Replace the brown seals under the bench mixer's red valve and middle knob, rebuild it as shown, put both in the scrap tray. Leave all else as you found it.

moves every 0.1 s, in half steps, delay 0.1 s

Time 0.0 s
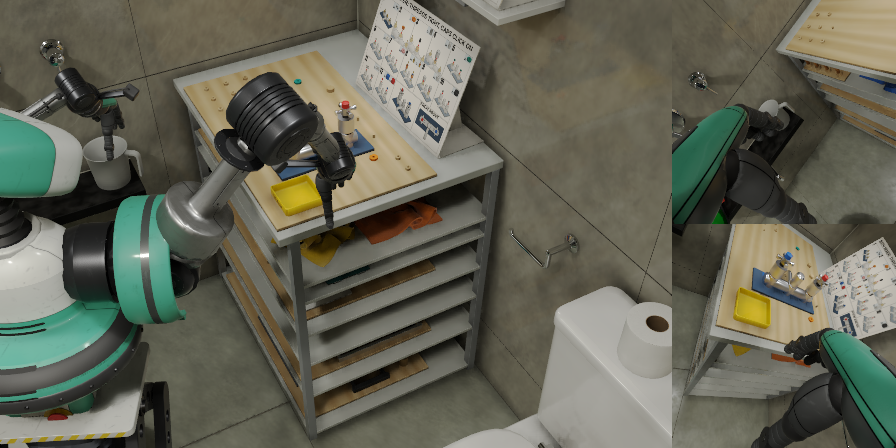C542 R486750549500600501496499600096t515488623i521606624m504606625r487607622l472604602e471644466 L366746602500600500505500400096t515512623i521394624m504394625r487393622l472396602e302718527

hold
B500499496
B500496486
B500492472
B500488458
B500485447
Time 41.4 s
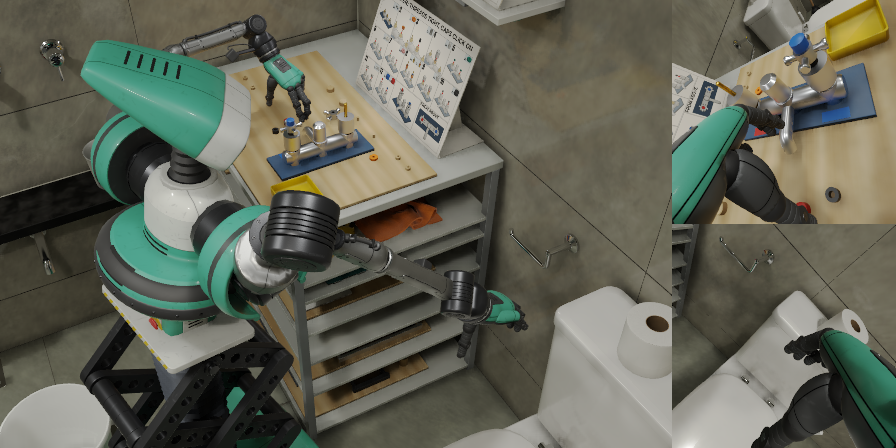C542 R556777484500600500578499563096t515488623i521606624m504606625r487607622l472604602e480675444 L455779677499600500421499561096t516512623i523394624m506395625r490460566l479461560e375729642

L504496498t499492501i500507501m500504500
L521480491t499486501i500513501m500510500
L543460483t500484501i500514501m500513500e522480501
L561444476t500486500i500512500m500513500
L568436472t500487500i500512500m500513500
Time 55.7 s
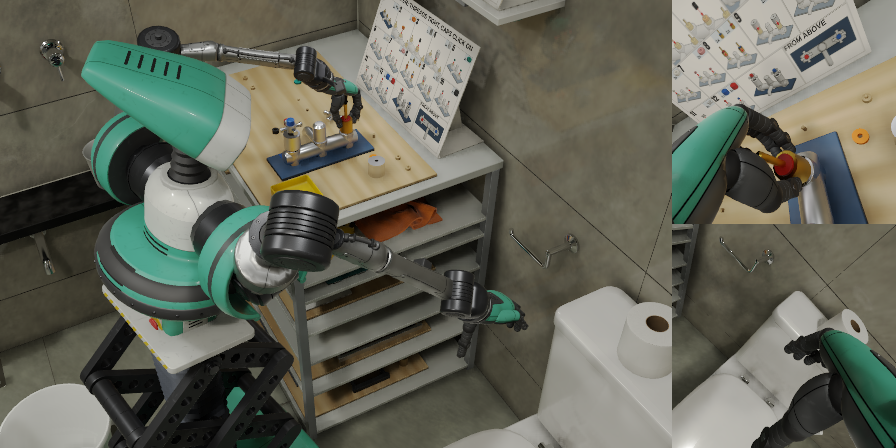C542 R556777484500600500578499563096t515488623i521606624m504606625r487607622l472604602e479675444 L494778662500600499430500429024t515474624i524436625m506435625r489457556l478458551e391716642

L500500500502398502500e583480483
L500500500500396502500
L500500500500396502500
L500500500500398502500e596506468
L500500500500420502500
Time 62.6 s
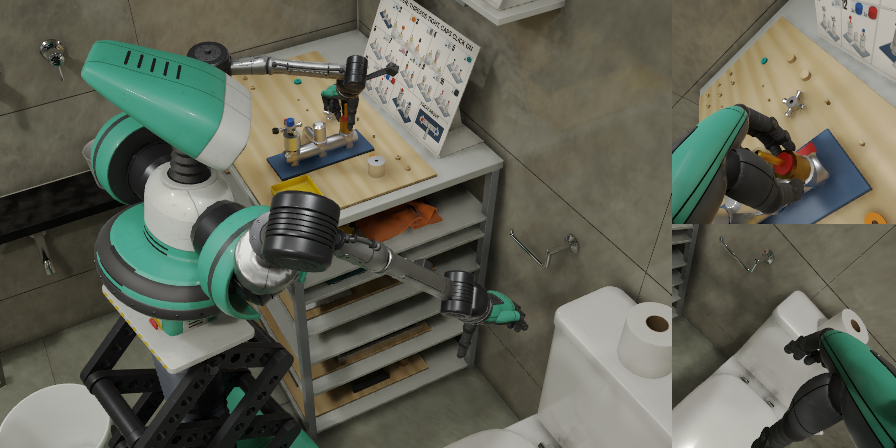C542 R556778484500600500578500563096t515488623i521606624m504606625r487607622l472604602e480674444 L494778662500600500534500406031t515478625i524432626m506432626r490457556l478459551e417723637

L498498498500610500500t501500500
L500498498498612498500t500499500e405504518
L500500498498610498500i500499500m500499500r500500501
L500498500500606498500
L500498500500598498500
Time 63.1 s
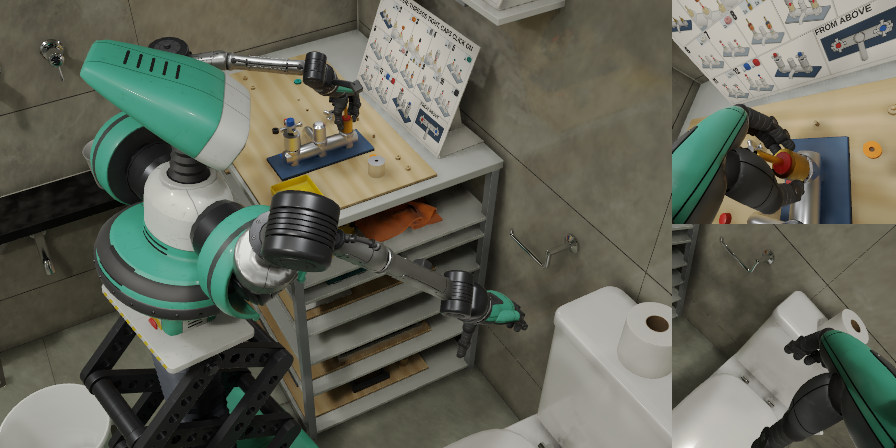C542 R556777484500600500578499563096t515488623i521606624m504606625r487607622l472604602e480675444 L494778662499600500439499421033t515478625i524430626m506430626r490457556l478459551e394724643

L500498500498592498500
L500498502498590498500e492512501
L500498504500588498500i500499500r500501501l500501501
L500498502500590498500
L500500500498594500500t500499500r500500503l500501504e556534498
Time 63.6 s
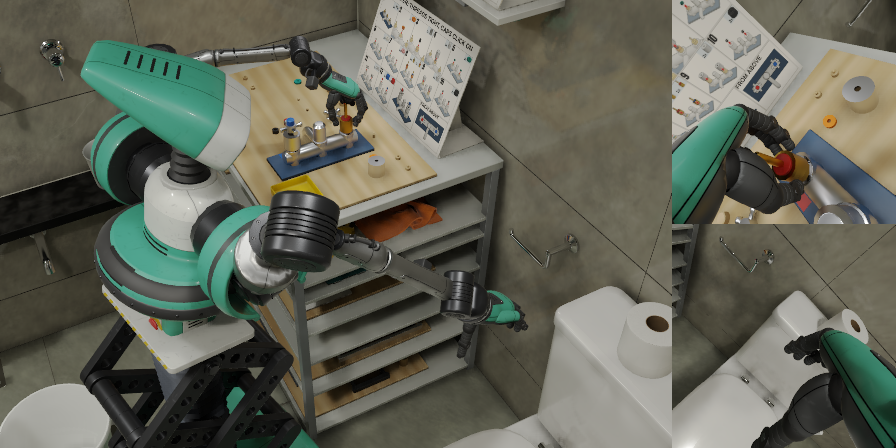C542 R556777484500600500578499563096t515488623i521606624m504606625r487607622l472604602e480675444 L494778662499600501400499497034t515478625i524430626m506430626r490458557l478459552e389728643

L500500500498600500500i499501500r500500504l501501503
L500502500498606500500r500501503l501502503
L502498500498586500500i500501500r500500502l501501504
L500500496498542500500i500500499r500500502
L498498498l500499503
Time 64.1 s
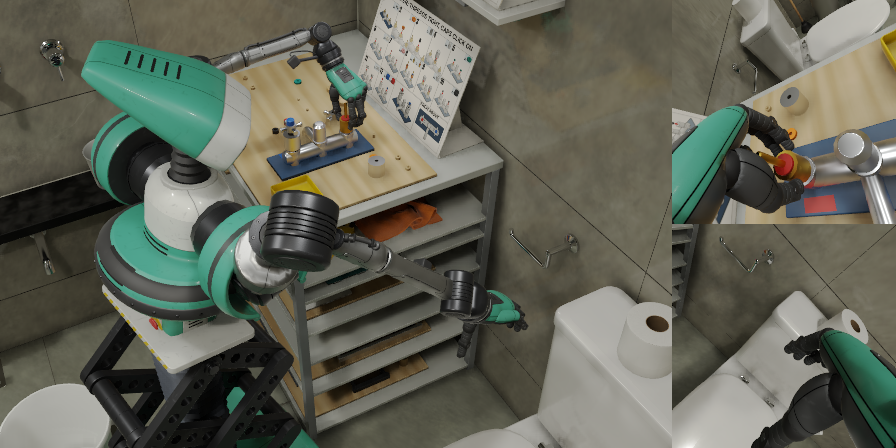C542 R556777484500600500578499563096t515488623i521606624m504606625r487607622l472604602e479675444 L494778662500600500435500576033t515477625i524430626m506430626r490459562l479461557e410734640

Lr499500502
Lt500498499
Lr500501501
Lr500501501
L502502500
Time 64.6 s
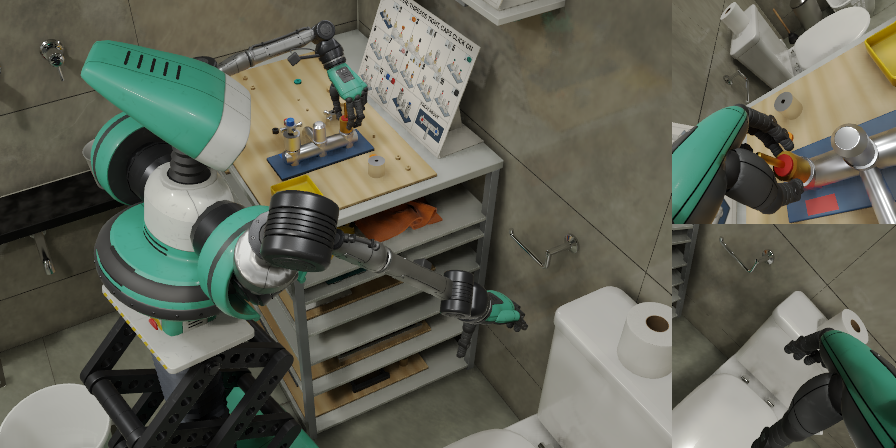C542 R556777484500600500578499563096t515488623i521606624m504606625r487607622l472604602e480675444 L494778662500600500438500579032t515477624i524430625m506430626r490459564l478461560e412734640

Lr500501501
L500500500t499499500
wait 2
Lt500501500i500504500m500506500
hold
Li500504500m500506500
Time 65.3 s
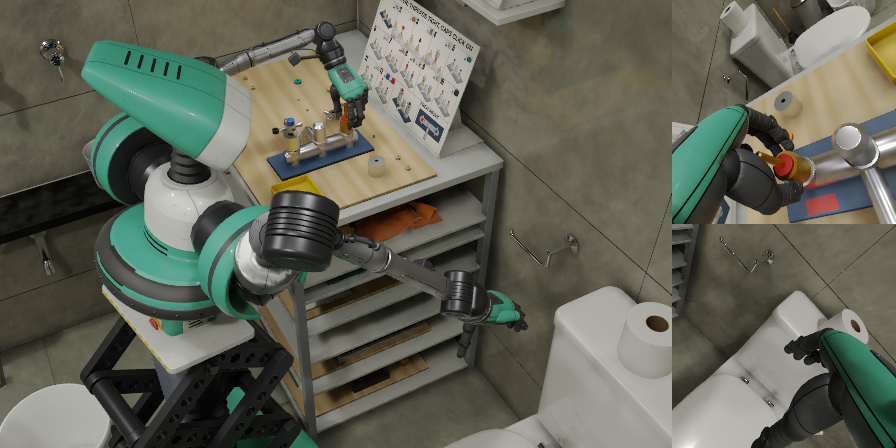C542 R556777484500600500578499563096t515488623i521606624m504606625r487607622l472604602e480675444 L494778662500600500438500579031t515478624i524432625m506433626r490460566l479461560e412734640

Li500504500m500501499
Li500504500
L498500502500494500500i500499500m500502499
L498500502502456500500t501492499i499503499m500505499l500500499e445496518
L498500502502416500500t501488498i499505498m500507498r500500497l501500497
L496498500500402498500t501487497i499507498m500507498
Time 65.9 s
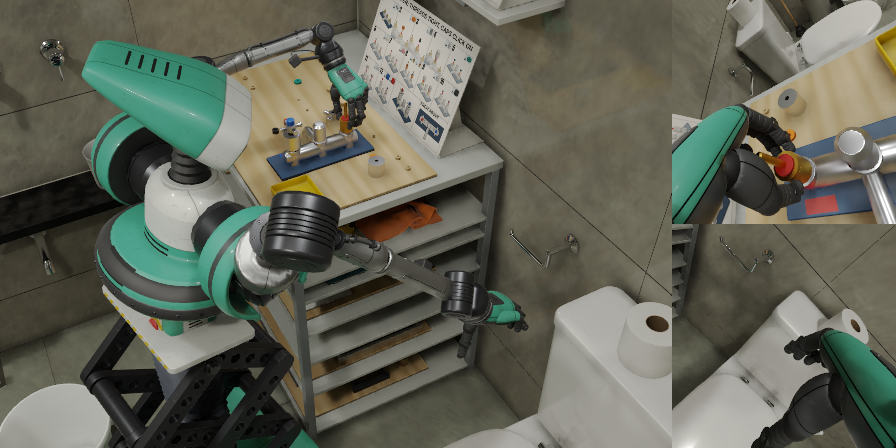C542 R557778484500600500578500563096t515488623i521606624m504606625r487607622l472604602e480675444 L494778662499600501428499569028t515478624i524434625m506436625r490460566l478461559e407734641

L496498500498402498500t502486497i499508498m499508497r500500497l501500497
L498498498500404498500t503485496i499509497m499510496r500500497e438476504
L498498498500408498500t503484496i499510497m499511496l500500498
L498498498500410498500t503483496i499511497r500500497l500500498
L498498498500410500500m500511496l500499498
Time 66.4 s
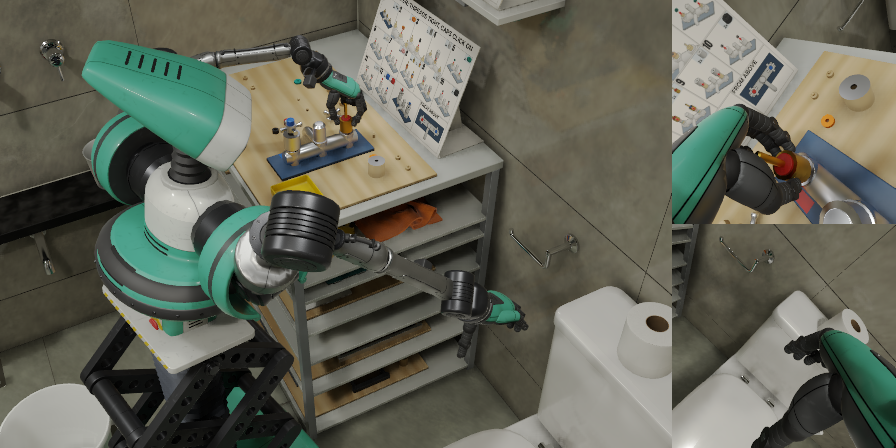C542 R556778484500600500578500563096t515488623i521606624m504606625r487607622l472604602e480675444 L494778662499600500401499487025t514475624i524435625m506436625r490460561l479460555e388730644

L498498498500408500500r500499497l500499498e518494499
L500500498500402500500
L500500498502394502500l500499498
L498500498502388502500r500499499
L500500498502388502500e593490484
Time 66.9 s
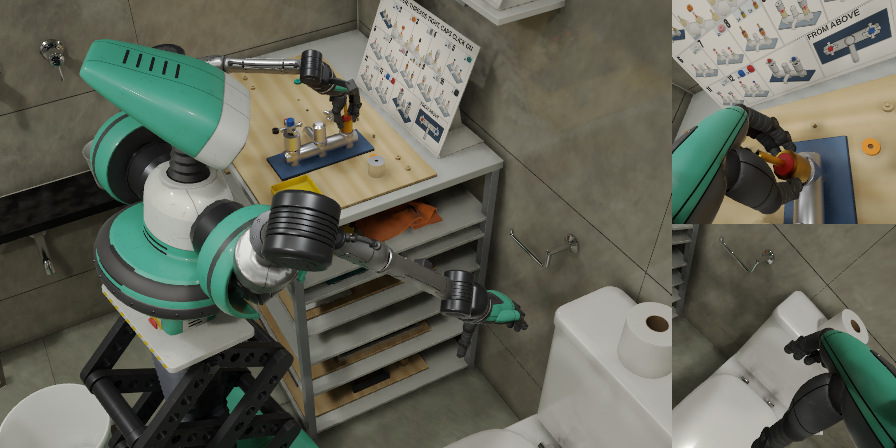C542 R556777484500600500578499563096t515488623i521606624m504606625r487607622l472604602e480674444 L494778663500600499449499414025t515475624i525435625m506436625r490460557l478459552e395728643

L500500498500388502500e601488476
L498498498502388502500t503482495i497510497r500499499
L500498498502420502500
hold
L500498498500492500500r499499499
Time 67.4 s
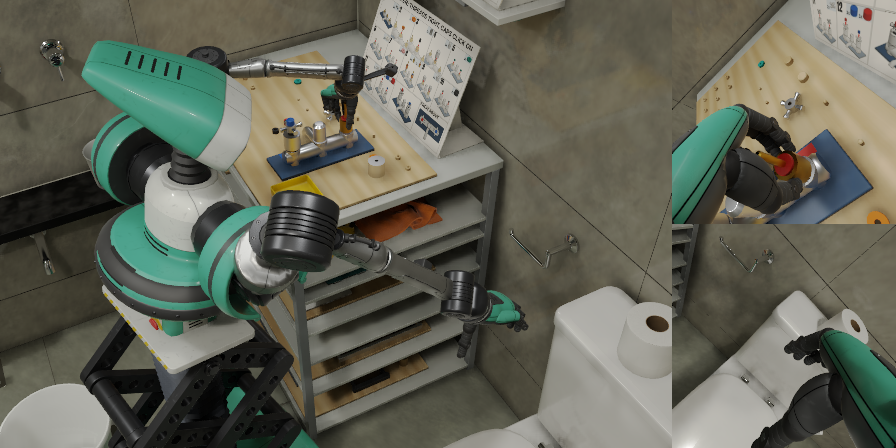C542 R556778484500600500578500563096t515488623i521606624m504606625r487607622l472604602e479675444 L493778662500600500540500409025t515476624i524435625m506437625r490458556l478459551e418727637

hold
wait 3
Lt501488497i499507498m500507497
Lt500497500i500502500m500502500
Lt500501500i500499500m500499500
L500500500500508500500t500501500i500499500m500499500e494492502
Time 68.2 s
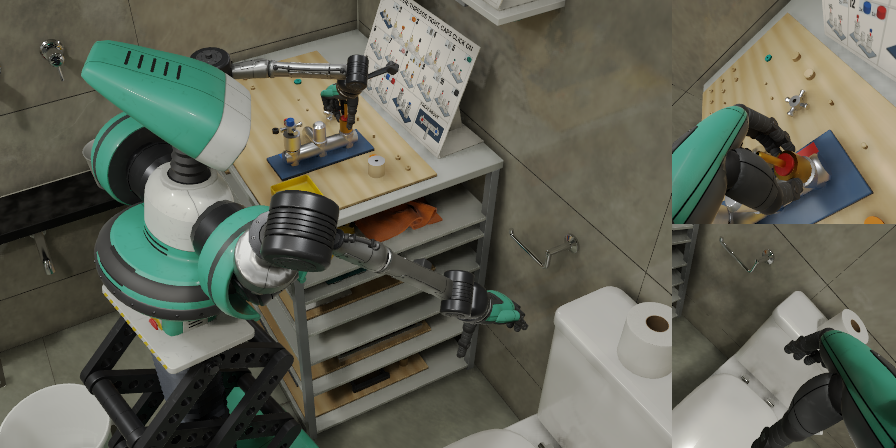C542 R556777484500600500578499563096t515488623i521606624m504606625r487607622l472604602e480675444 L493778662500600500544500410026t515476624i524434625m506436626r490457556l478458551e419727637

L500500500500546500500t500502500i500498500m500498500e461486515
L500500500500588500500
L500498498500608500500
L500500498498610500500m500500499
L500500498498610500500t500499500e411508516
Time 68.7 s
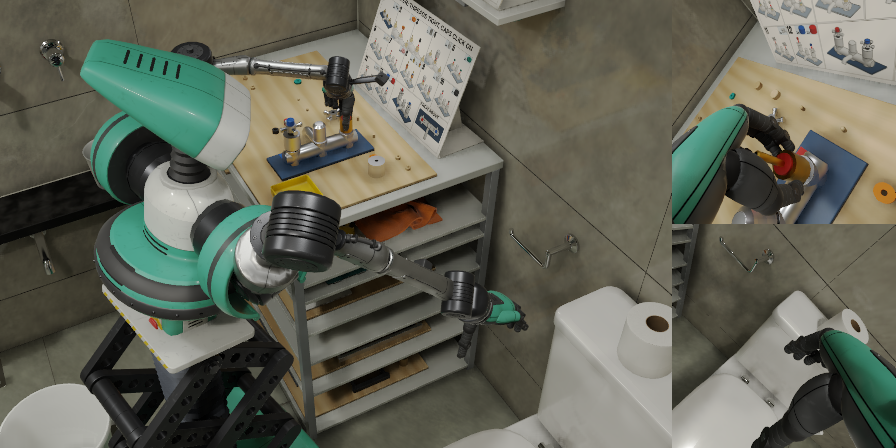C542 R556778484500600500578499563096t515488623i521606624m504606625r487607622l472604602e480674444 L494778662499600500490500401031t515478624i524432626m506433626r490457556l478458551e406726641

L500500498500610498500
L500498498500606498500
L500496500498600498500e462508500
L500498500498594498500m500502499
L500498500498590498500
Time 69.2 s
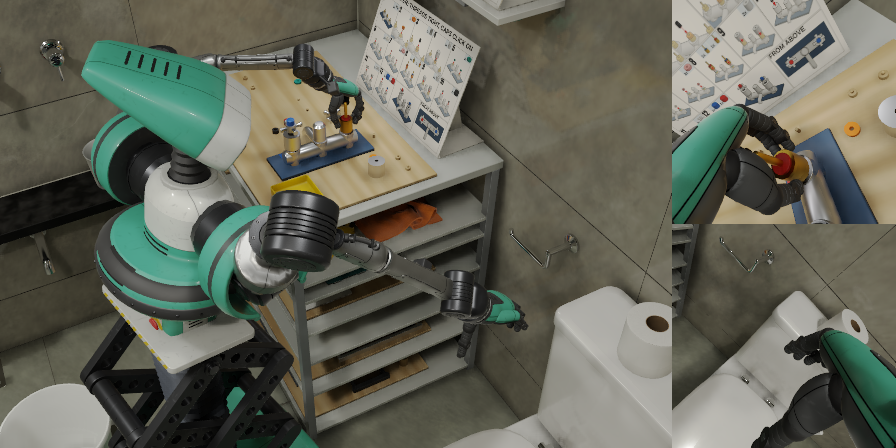C542 R556777484500600500578499563096t515488623i521606624m504606625r487607622l472604602e480675444 L494778662498600500411498455031t515478624i524431626m506432625r490457556l478458551e388729643

L500502502498588498500
L500500502498592498500m500502500
L500500500498596500500m500502500
L500500500500602500500m500501500e591508488
L500500500500602500500
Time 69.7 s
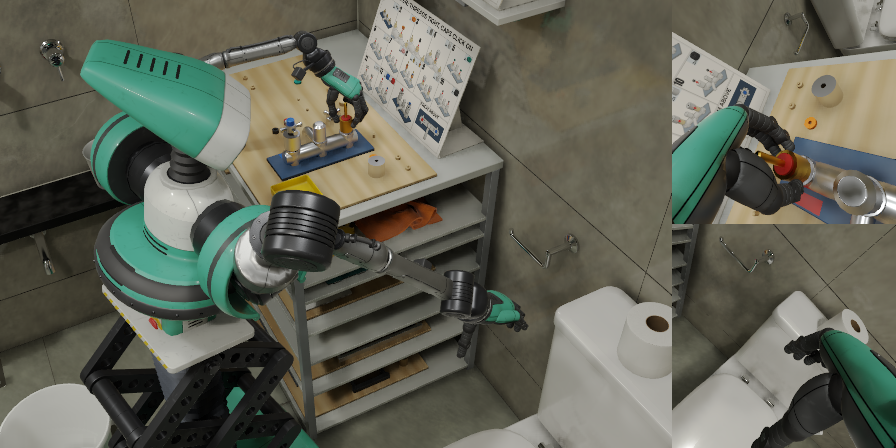C542 R556777484500600500578499563096t515488623i521606624m504606625r487607622l472604602e480674444 L494778662499600500408499539031t515478624i524431626m505433625r490457556l478458551e397734643

L500496498500568498500
L500498496500526500500
L498500500
Lt500498499
Lt500499500i500504500r500502510l501502509
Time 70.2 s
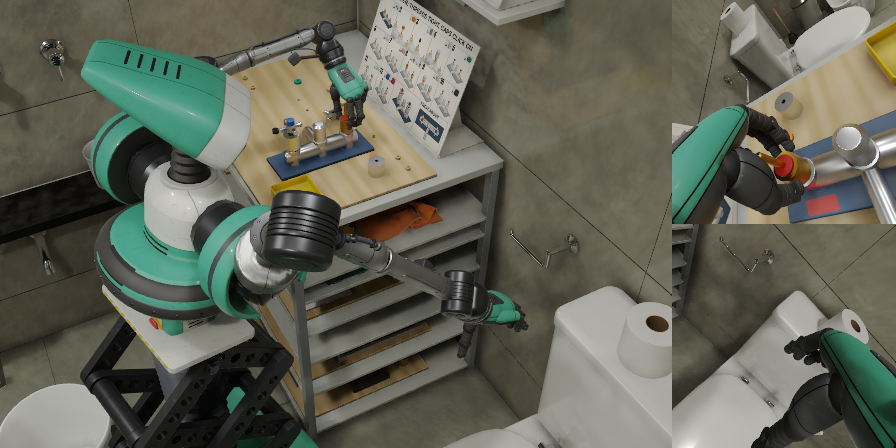C542 R556777484500600500578499563096t515488623i521606624m504606625r487607622l472604602e480674444 L494778662500600500438500579031t515478624i524431626m505434625r490457556l478458551e412734640

Li500506499m501500500
Li500506499
Lt500496500i500502500
Lt501489498i499504499m500504499r500500499l500500498
Lt501483496i499507498m500507498r500500497
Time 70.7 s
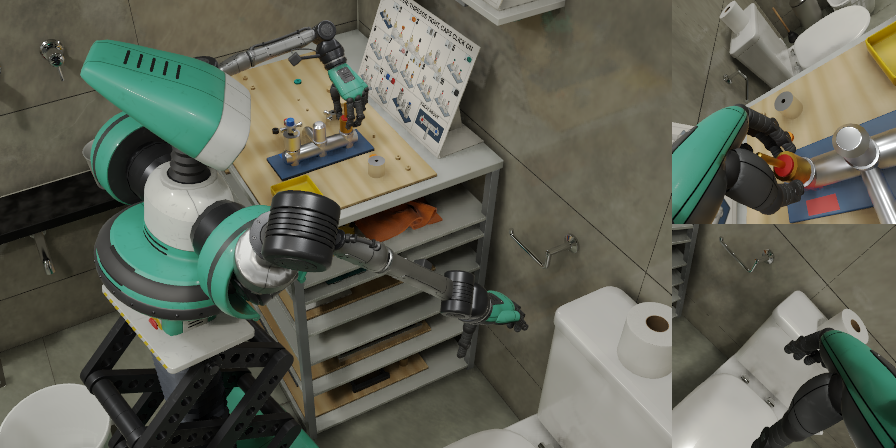C542 R556777484500600500578499563096t515488623i521606624m504606625r487607622l472604602e480674444 L494778662499600500438500579029t515478625i524435626m506434625r490459565l479461560e412734639

L500500502500496500500t501482495i498509497m500508497l501500497
L500500502500460500500t501481495i498511497m499509497r500500497l501499497
L500498500500420500500m499509497r500500497e405496524
L498498500500402498500t501480495i499512497m499509497l500500498
L498500500500400498500r500499497l500500498
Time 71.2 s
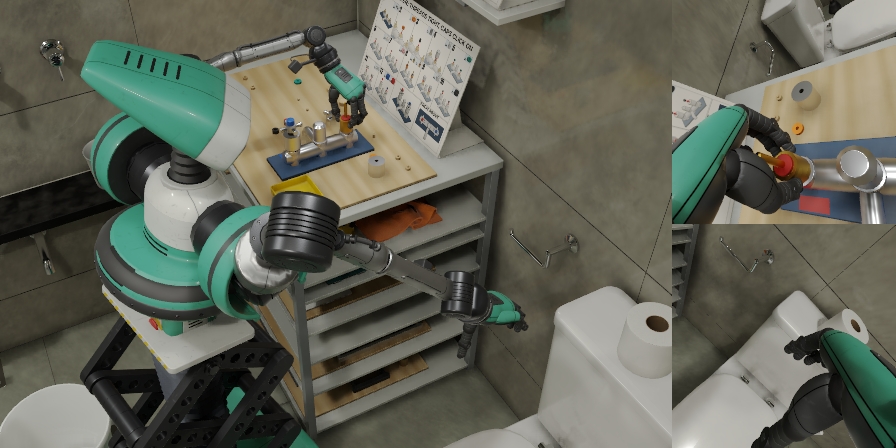C542 R556778484500600500578499563096t515488623i521606624m504606625r487607622l472604602e480675444 L494778662499600500413499549026t515475624i524436626m506435625r490459561l479460555e402734642

L500500500500404498500l500500498
L500500500500408498500r500499497l500499498e460474501
L498500500500410500500
L498500500500410500500t505480495r500499498l500499498
L498500500502408500500e520502501
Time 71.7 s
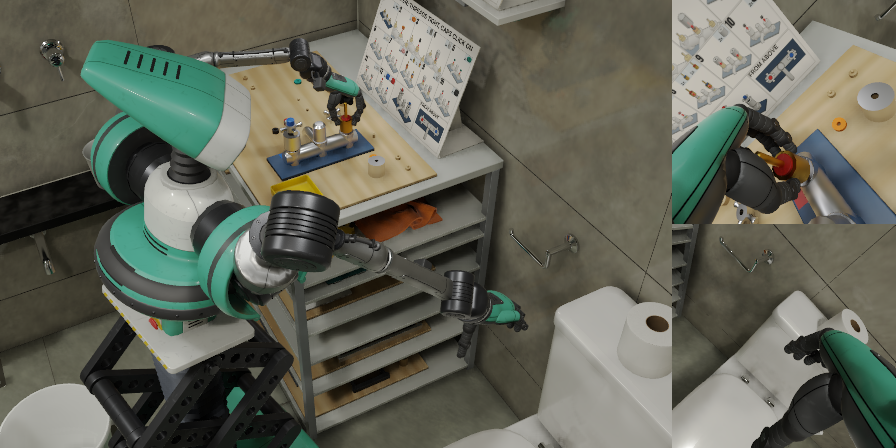C542 R556777484500600500578499563096t515488623i521606624m504606625r487607622l472604602e480674444 L494778662499600499407499464025t513475624i525436626m506434625r490458557l478459552e387729643

L498500498502404502500
L498500500500396502500
L498500500500390502500e580488491
L498500500502388502500
L498500500502388502500e601486476
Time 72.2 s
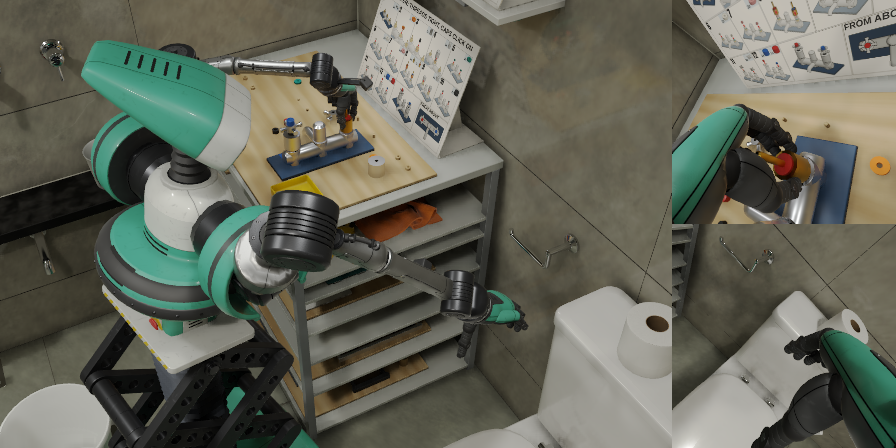C542 R556777484500600500578499563096t515488623i521606624m504606625r487607622l472604602e480675444 L494778662500600499476499403025t514475624i525436626m506435625r490458556l478459551e399728643

L498500500500388502500
L498500500500416502500t505480495i497512496r500499499
L498500498500462504500
hold
Lt504486496i497509497m501506498
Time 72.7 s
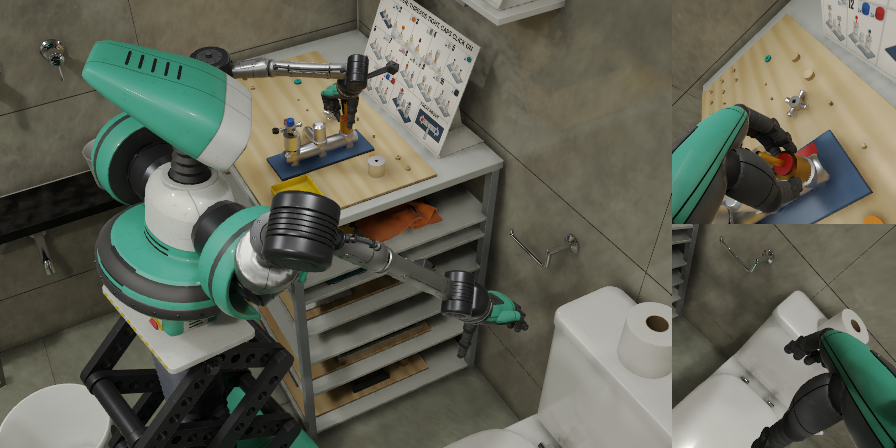C542 R556778484500600500578500563096t515488623i521606624m504606625r487607622l472604602e480675444 L493778662500600500543500410025t515475624i525436626m506435625r490457556l478459551e419727637

L498500500500500500500t503487497
Lt501493499i499504499m500503499
Lt499500500i501500500m499500500
Lt499500500i501499500m499499500
Lt500501500i500499500m500498500
L500500500500528500500t500501500i500498500m500498500
L502500500500574500500t500502500i500497500m500497500e435490524
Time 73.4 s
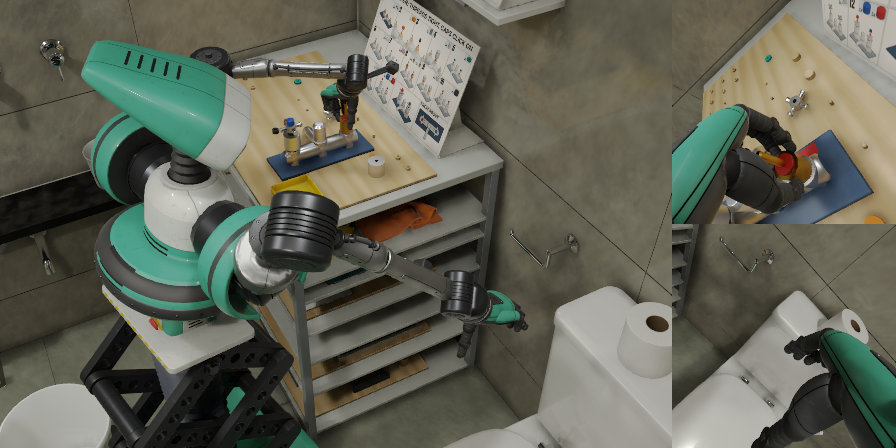C542 R556777484500600500578499563096t515488623i521606624m504606625r487607622l472604602e480675444 L493778662499600500543500410029t516477625i525434626m505434625r490457556l478459551e419727637

L500500500500602500500
L498498498500610500500t499500500i500497500r500501502l500501501
L500498498498612498500t500498500i499498500r500502506l501503503e405506518
L502498498498612498500t500498500m501499500r500501504l501502505
L502498498500608498500r500503504
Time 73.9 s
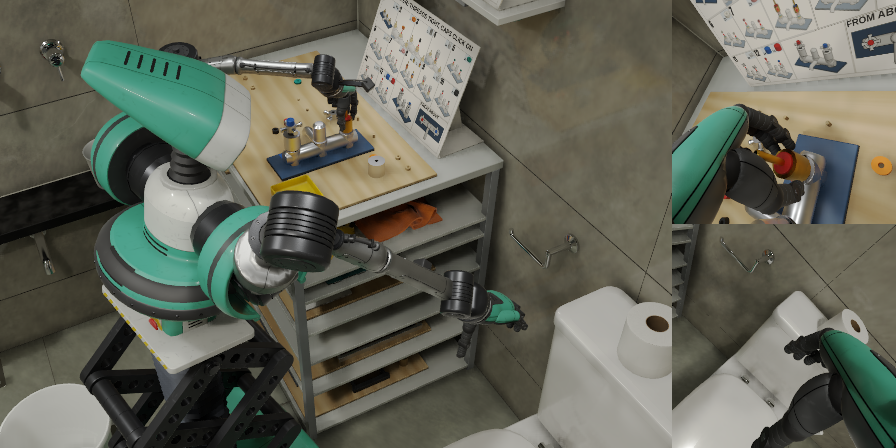C542 R556777484500600500578499563096t515488623i521606624m504606625r487607622l472604602e480675444 L493778662499600500458499409033t515478625i525430626m505431625r490458558l478460552e398727643

L500498500500602498500r500502504l500500502e450506501
L500496502498596498500l500500502
L500496500498594498500i500501500
L500500500498592498500r500499502l501500502
L502498502498594498500
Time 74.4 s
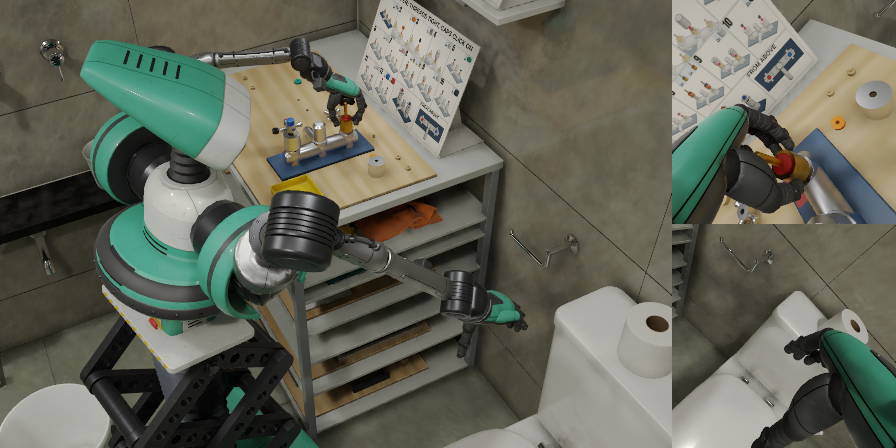C542 R556777484500600500578499563096t515488623i521606624m504606625r487607622l472604602e480674444 L493778662498600501402498481033t516477625i524429626m506430625r490461564l478461557e388730643

L502498502498596498500l500500502
L502498500498600498500r500500501
L502498500500606500500l500500501e609502479
L500498498500580500500
L500498498498538500500
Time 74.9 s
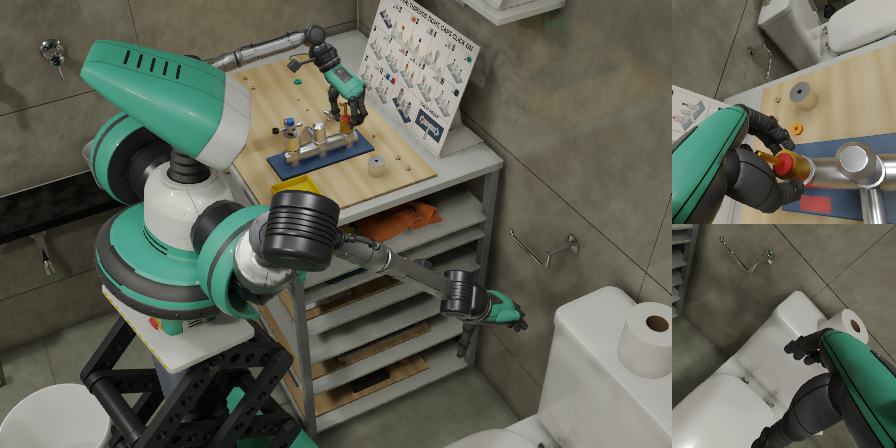C542 R556777484501600500578499563096t515488623i521606624m504606625r487607622l472604602e480674444 L494778662499600500426499568032t516477625i524430626m506430625r490460566l478461560e406734641

hold
Lt499499499
L500498500
hold
Lt500497500i500506499m500503500
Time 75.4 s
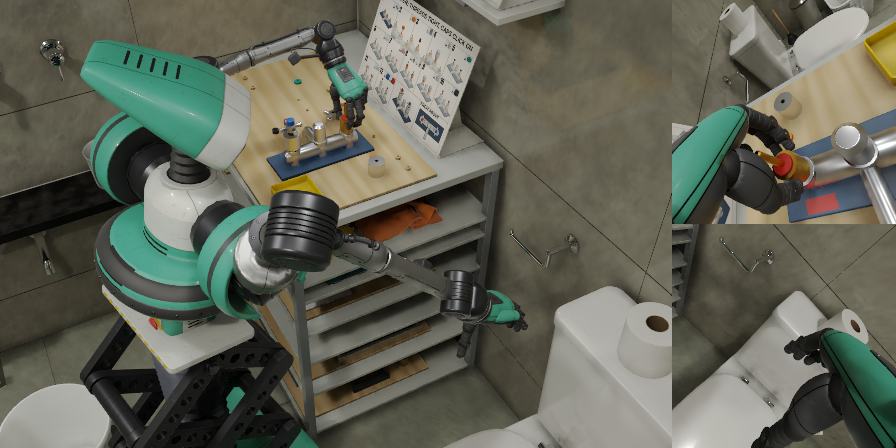C542 R556777484500600500578499563096t515488623i521606624m504606625r487607622l472604602e480675444 L494778662499600499439500579032t515477624i524430626m506430625r490460566l479461560e413734639

Lt500501500i500507499m500505500
Lt500501500i500506500m500505500
Li499500500m500505500
Lm500502500
Lt501492499i499505499m500503499r500500499l500500499
L498500502502490500500t501486497i499509498m500506497r500500497l501500497
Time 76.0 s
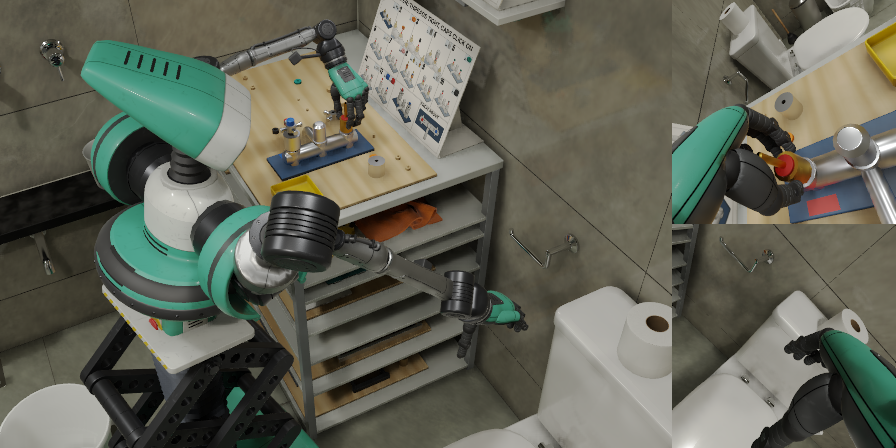C542 R556777484500600500578499563096t515488623i521606624m504606625r487607622l472604602e480675444 L494778662499600500439500579029t515478624i524434626m506435626r490460566l479461560e413734639

L498500502502452500500t501488498i499508498
L498500502500414500500t501486497i499509497m499507497r500500497l501499497e399496522
L498500500500400498500t502484496i498510497m499507497r500500497
L498500500500400498500t502482496i498511497m499509497r500500497l500500498
L498500500500404498500r500500497l500500498
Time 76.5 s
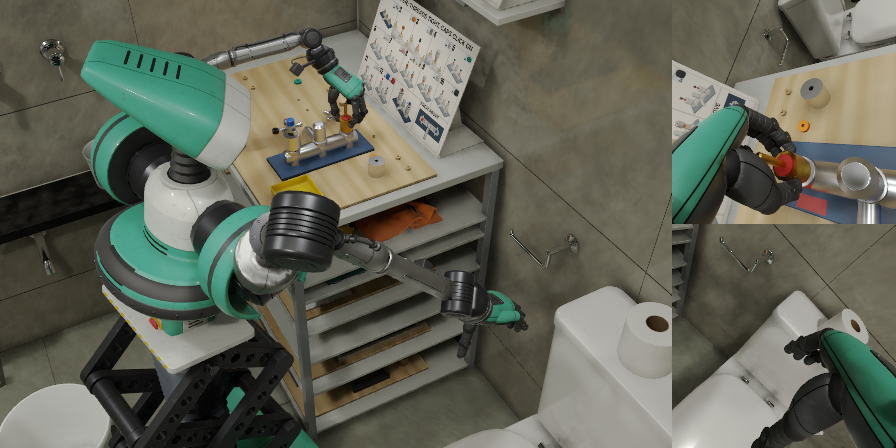C542 R556777484500600500578499563096t515488623i521606624m504606625r487607622l472604602e480674444 L494778662499600500407499537025t514476624i524436625m506436625r490460562l479460556e396733643

L498500500500408498500t503482495r500500497l500500498
L498500498500410500500m500509496l500499498e482476499
L498500498500410500500
L498502498502408500500i498512496m500510496r499499498l500499498e522500501
L498502498502400500500
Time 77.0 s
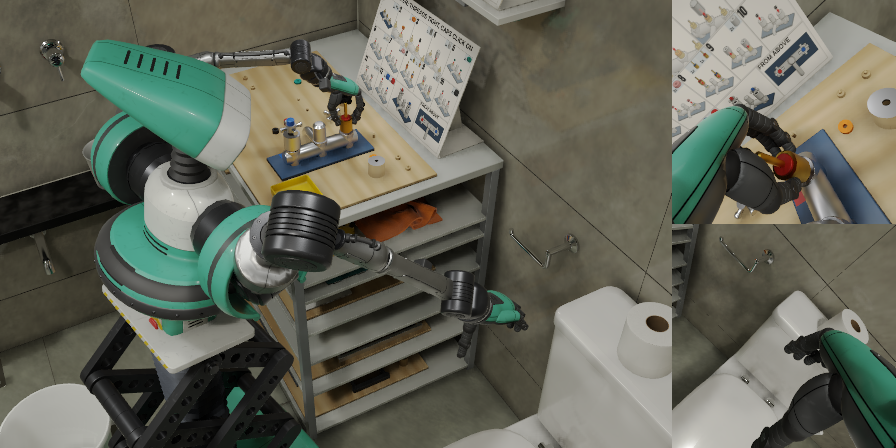C542 R556777484500600500578500563096t515488623i521606624m504606625r487607622l472604602e480674444 L494778662499600499412499453025t514475624i524435626m506435625r491460558l479460553e388728643

L498500498500392502500
L498500500500390502500r500498499l500499499e583486489
L498502498502388502500
L498500498502388502500e601486474
L498500498500392502500
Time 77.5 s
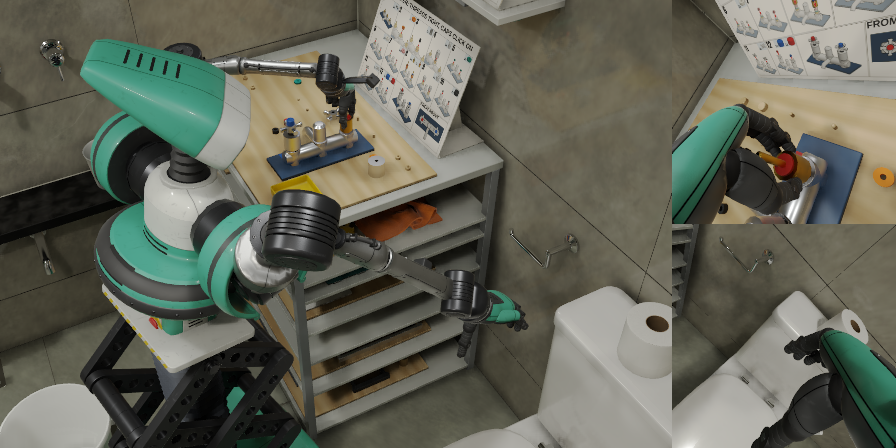C542 R556777484500600500578499563096t515488623i521606624m504606625r487607622l472604602e480674444 L494778663500600500491500400025t515475624i524435625m506436625r490458556l478458551e405727641

L498500498500426502500
L498500498502470502500
L498500498
hold
Lt501485496i498510497m500507497r500499500
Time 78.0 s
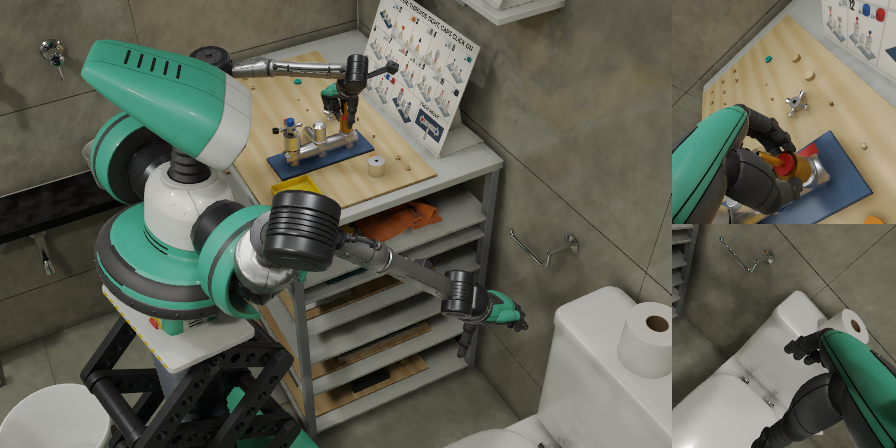C542 R556777484500600500578499563096t515488623i521606624m504606625r487607622l472604602e480674444 L493778662500600500543500410025t515475624i524435625m506436625r490458556l478458551e419727637

Lt500494499i499504499m500503499
Lt500501500i500499500m500499500r500501500
Lt500501500i500499500m500499500r500501500
L500500500498502500500t500502500i500499500m500498500
L500500500498536500500i500499500
L500500500500582500500e430490527
L500498498500606500500t500499500
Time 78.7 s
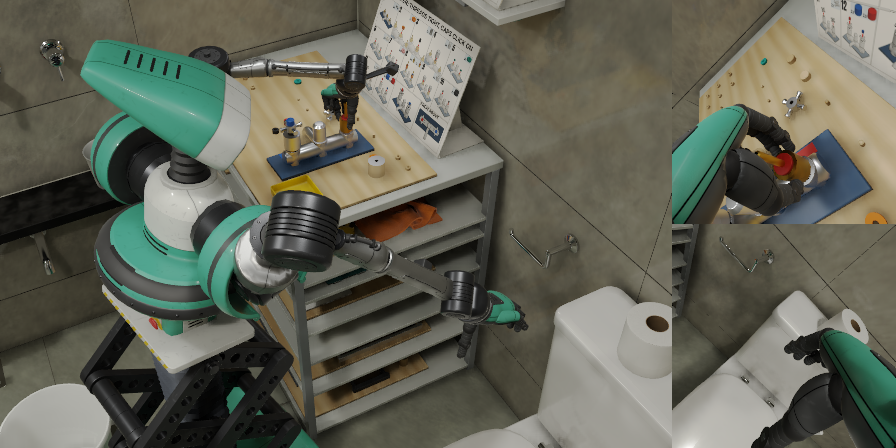C542 R556778484500600500578500563096t515488623i521606624m504606625r487607622l472604602e480674444 L493778662499600500533500406030t515478624i524433626m506433625r490458556l478458550e417727638

L500498498500610500500
L500500498500610498500
L502498498498610498500t500499500e414506509
L502498498498606498500
L502496498498600498500
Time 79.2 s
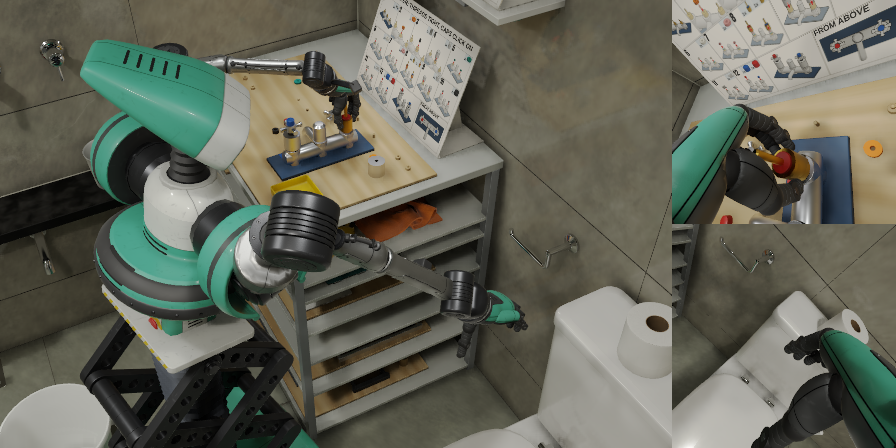C542 R556777484500600500578499563096t515488623i521606624m504606625r487607622l472604602e480674444 L494778662498600500437499422030t515477624i524431626m506432625r490458556l478458550e393727643

L500498500498596498500m500501499
L500498500500594496500
L500498500498594496500m500502499
L500498500498594498500
L502498500498596500500e564512496
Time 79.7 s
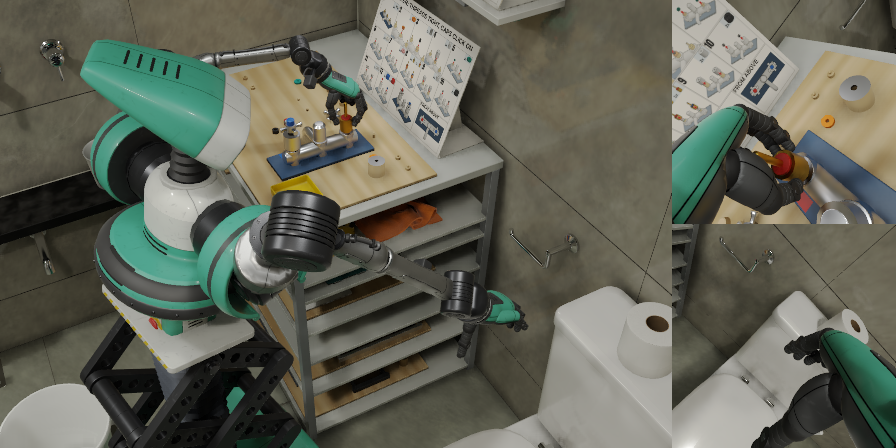C542 R556777484500600500578499563096t515488623i521606624m504606625r487607622l472604602e480674444 L494778662499600500400499502030t515477624i524432626m506432625r490458556l478458550e389732643

L502498500500602500500
L502498500500604500500
L500498498500572500500m500501500
L500498498500530500500
L498498500500506500500m500500501
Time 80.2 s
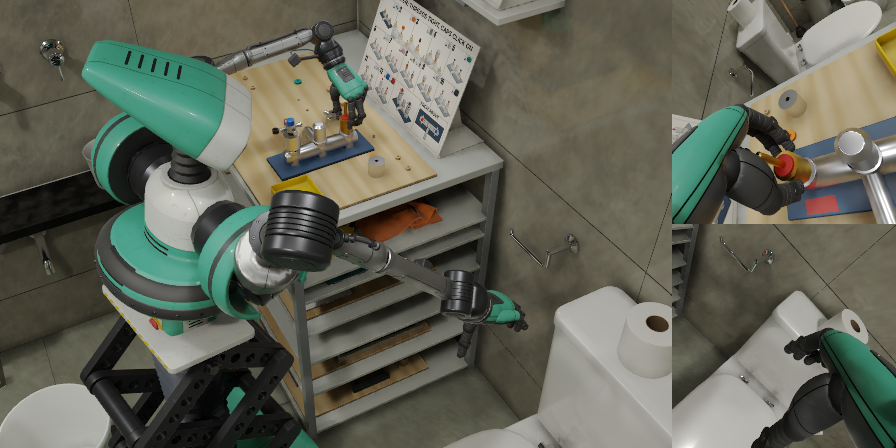C542 R557777484500600500578500563096t515488623i521606624m504606625r487607622l472604602e479675444 L494778662500600500436500577030t516478624i524432626m506433624r490458556l478458550e411734640

Lm500499500
Lt499498499
hold
Lt499500500i500506499m501504500r500502510l501503509
L500500500t500501501i500506500
Li500503500m500501501
